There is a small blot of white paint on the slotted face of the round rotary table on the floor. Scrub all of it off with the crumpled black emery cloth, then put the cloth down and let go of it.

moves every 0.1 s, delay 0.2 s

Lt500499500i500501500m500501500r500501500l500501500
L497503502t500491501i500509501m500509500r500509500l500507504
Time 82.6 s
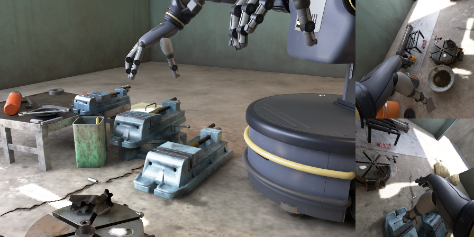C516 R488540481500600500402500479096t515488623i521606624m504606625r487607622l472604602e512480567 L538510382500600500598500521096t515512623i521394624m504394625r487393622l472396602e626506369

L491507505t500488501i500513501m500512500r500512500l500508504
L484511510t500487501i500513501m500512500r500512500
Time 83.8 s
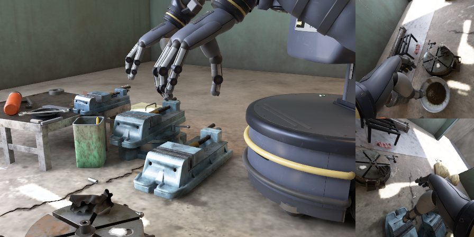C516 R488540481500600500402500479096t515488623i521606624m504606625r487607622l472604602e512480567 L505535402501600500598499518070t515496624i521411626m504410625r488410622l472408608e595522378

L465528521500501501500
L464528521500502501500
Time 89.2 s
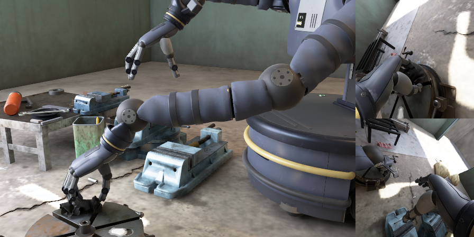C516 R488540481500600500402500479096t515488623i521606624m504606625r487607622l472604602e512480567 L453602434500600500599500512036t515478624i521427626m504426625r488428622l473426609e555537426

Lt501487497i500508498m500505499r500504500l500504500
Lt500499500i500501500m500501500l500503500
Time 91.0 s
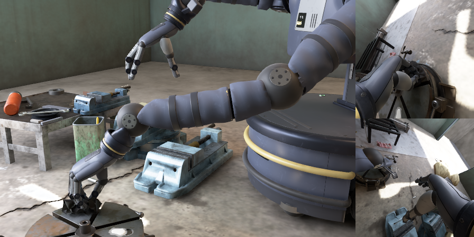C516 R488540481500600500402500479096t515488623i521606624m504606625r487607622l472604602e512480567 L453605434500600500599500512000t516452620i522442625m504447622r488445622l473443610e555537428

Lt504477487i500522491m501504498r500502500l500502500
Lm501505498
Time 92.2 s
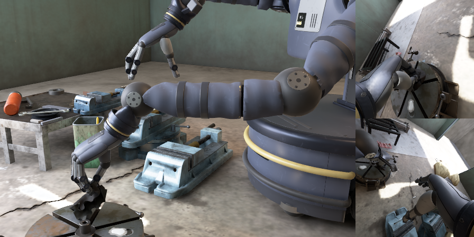C516 R488540481500600500402500479096t515488623i521606624m504606625r487607622l472604602e512480567 L459591426499600502599500516000t516450620i520441626m504447624r488449622l473447610e562538414

L524503468505493501500t502476486r500501500l500501500
L520503473504494501500m501504498
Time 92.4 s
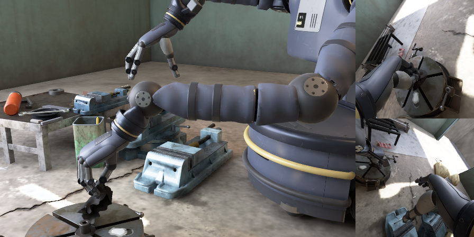C516 R488540481500600500402500479096t515488623i521606624m504606625r487607622l472604602e512480567 L464591419498600506598500522000t518450620i524443626m504450622r488449622l473448610e568540409

L514503481503495500500
L508501489502497500500
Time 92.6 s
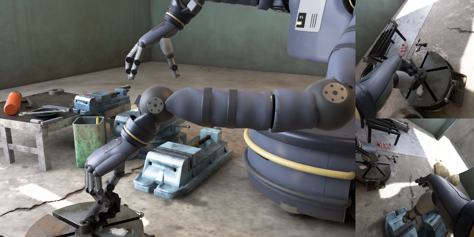C516 R488540481500600500402500479096t515488623i521606624m504606625r487607622l472604602e512480567 L469591413497600509596501527000t518449620i524443626m504450622r488450622l473448610e574542404

L503500495
hold
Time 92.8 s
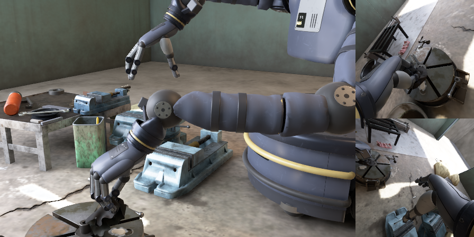C516 R488540481500600500402500479096t515488623i521606624m504606625r487607622l472604602e512480567 L471592410496599511596500529000t518449620i524443626m504450623r488450622l473449610e576542403

hold
hold
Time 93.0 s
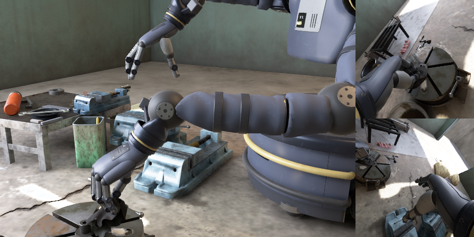C516 R488540481500600500402500479096t515488623i521606624m504606625r487607622l472604602e512480567 L471592410496599511596500529000t518449620i524443626m504450623r488450622l473449610e576542403

hold
hold
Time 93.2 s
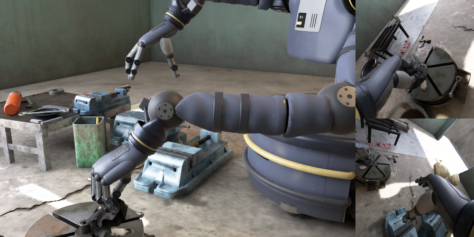C516 R488540481500600500402500479096t515488623i521606624m504606625r487607622l472604602e512480567 L471592410497599511596500529000t518449620i524443626m504450623r488450622l473449610e576542403

hold
hold
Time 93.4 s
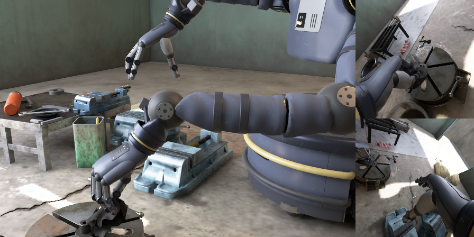C516 R488540481500600500402500479096t515488623i521606624m504606625r487607622l472604602e512480567 L471592410497599511596500529000t518449620i524443626m504450623r488450622l473449610e576542403

hold
hold
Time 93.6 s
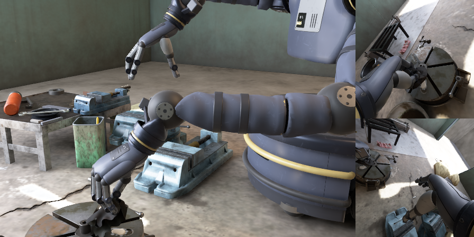C516 R488540481500600500402500479096t515488623i521606624m504606625r487607622l472604602e512480567 L471592410497599511596500529000t518449620i524443626m504450623r488450622l473449610e576542403

hold
L500505500
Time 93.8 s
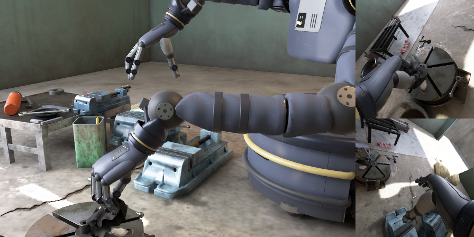C516 R488540481500600500402500479096t515488623i521606624m504606625r487607622l472604602e512480567 L471592410497599511596500529000t518449620i524443626m504450623r488450622l473449610e576542403

L500511500
L499514499
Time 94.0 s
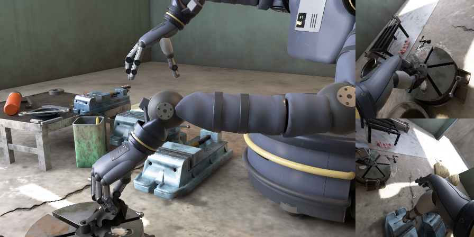C516 R488540481500600500402500479096t515488623i521606624m504606625r487607622l472604602e512480567 L471592410496599511596500529000t518449620i524443626m504450623r488450622l473449610e576542403

L499514499
L499515499
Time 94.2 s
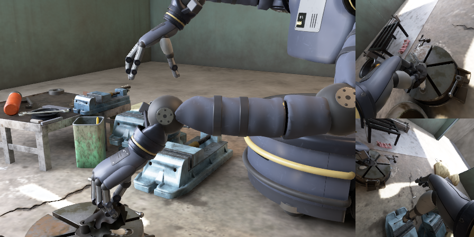C516 R488540481500600500402500479096t515488623i521606624m504606625r487607622l472604602e512480567 L470596410497599511596500529000t518449620i524443626m504450623r488450622l473449610e576543404

L499516500
L499513500
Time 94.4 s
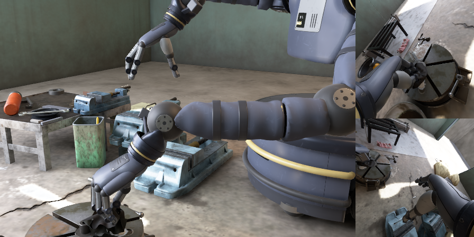C516 R488540481500600500402500479096t515488623i521606624m504606625r487607622l472604602e512480567 L470599410497599511596500529000t518449620i524443626m504450623r488450622l473449610e575544405

L500511499
L500508499
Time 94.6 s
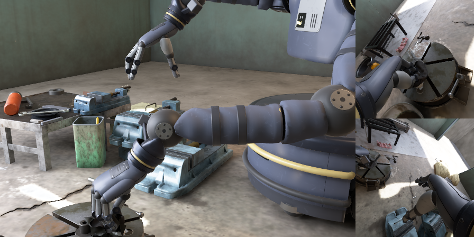C516 R488540481500600500402500479096t515488623i521606624m504606625r487607622l472604602e512480567 L470602410497599511596500529000t518449620i524443626m504450623r488450622l473449610e575544406

L500507500
L500507500
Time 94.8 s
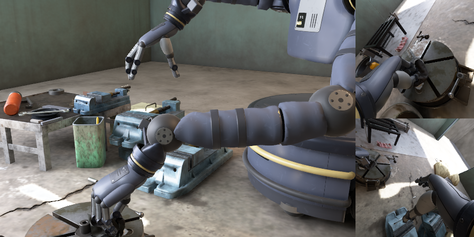C516 R488540481500600500402500479096t515488623i521606624m504606625r487607622l472604602e512480567 L470604410497599511596500529000t518449620i524443626m504450623r488450622l473449610e575544407

L501507501
L501505503
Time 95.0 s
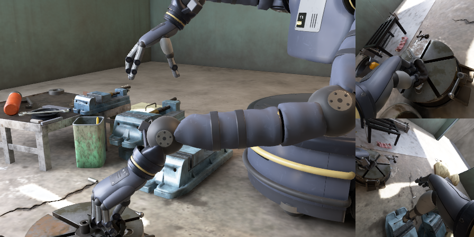C516 R488540481500600500402500479096t515488623i521606624m504606625r487607622l472604602e512480567 L470605410496599511596500529000t518449620i524443626m504450623r488450622l473449610e574545408

L501503505
L503502503
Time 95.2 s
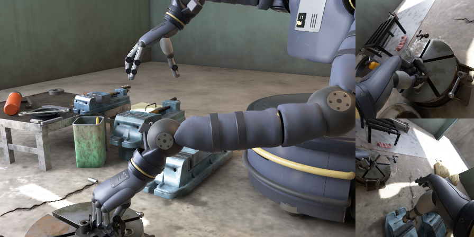C516 R488540481500600500402500479096t515488623i521606624m504606625r487607622l472604602e512480567 L470606410496599510596501529000t518449620i524443626m504450623r488451622l473449610e574545408

L504502499
L503502495
